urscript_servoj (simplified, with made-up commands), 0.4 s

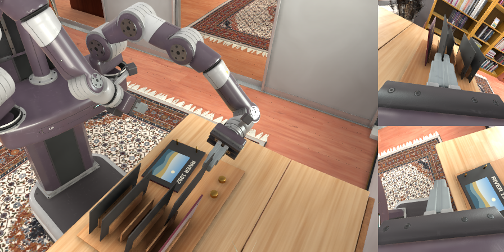R joints -32 11 17 125 91 37 39, 303 124 164, -2 71 -71, 100 2 0, 0. L joints 18 55 38 45 -100 -91 -122, 571 121 121, 17 -98 -10, -94 -19 28, 2. Torso joints 493. Base. Camera 922 -336 741, -52 56 -65, 73 69 1
right: servoj([-0.5611, 0.1956, 0.3054, 2.1790, 1.5927, 0.6537, 0.6784])
right: rq_move(255)
left: servoj([0.3080, 0.9531, 0.6632, 0.7823, -1.7390, -1.5871, -2.1266])
left: rq_move(248)
set_torso([0.493])
set_base([0.000, 0.000, 0.0000])

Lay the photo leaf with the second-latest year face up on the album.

right: rq_move(254)
left: servoj([0.4763, 1.0152, 0.5993, 0.7271, -1.8588, -1.7207, -2.0547])
left: rq_move(255)
set_base([0.000, 0.000, 0.0001])
